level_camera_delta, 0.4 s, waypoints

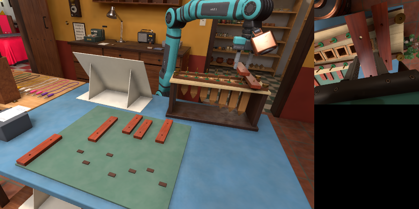R 382 190 751, -1 100 0, 97 1 -24, 35. Base. Camera 1248, 2 47 88, 100 -4 0

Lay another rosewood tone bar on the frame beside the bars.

R509513506501499499495 B500500500
